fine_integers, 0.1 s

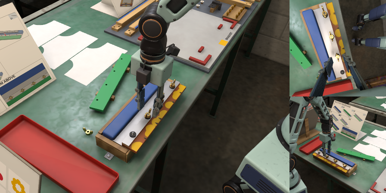R 401 178 934, -1 0 -100, -96 -29 1, 40. Base. Camera 12 571 1520, 51 -49 -70, -65 -75 5
40080,17832,93416,25180,-18695,-71,4015,0,0,0

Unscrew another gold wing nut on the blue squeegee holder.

40127,17737,92084,25186,-18676,-71,4015,-2,9,-1
